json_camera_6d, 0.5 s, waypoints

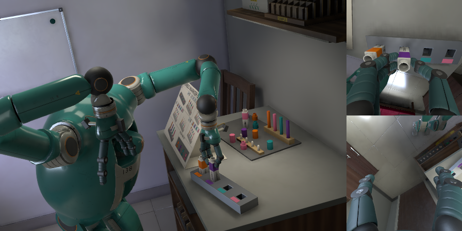R -151 130 1045, 15 92 37, 37 -40 84, 126, tips 0 -75 146, 12 74 147, -12 74 147. L 151 175 1452, 14 91 39, 51 27 -82, 22, tips 0 19 145, 12 -20 146, -12 -20 146. Base. Camera 832, -14 -92 -37
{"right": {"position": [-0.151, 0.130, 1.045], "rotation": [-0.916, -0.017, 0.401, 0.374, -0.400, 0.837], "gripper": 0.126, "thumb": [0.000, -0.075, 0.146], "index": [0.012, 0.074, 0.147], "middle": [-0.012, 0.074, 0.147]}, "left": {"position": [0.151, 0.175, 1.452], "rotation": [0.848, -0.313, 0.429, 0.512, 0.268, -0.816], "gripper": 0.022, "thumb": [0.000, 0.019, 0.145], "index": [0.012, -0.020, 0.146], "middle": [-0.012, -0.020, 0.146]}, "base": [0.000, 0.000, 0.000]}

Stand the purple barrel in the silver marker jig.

{"right": {"position": [-0.151, 0.130, 1.045], "rotation": [-0.916, -0.017, 0.401, 0.374, -0.400, 0.837], "gripper": 0.126, "thumb": [0.000, -0.075, 0.146], "index": [0.012, 0.074, 0.147], "middle": [-0.012, 0.074, 0.147]}, "left": {"position": [0.154, 0.197, 1.461], "rotation": [0.848, -0.312, 0.428, 0.511, 0.268, -0.817], "gripper": 0.006, "thumb": [0.000, 0.010, 0.142], "index": [0.012, -0.013, 0.144], "middle": [-0.012, -0.013, 0.144]}, "base": [0.000, 0.000, 0.000]}
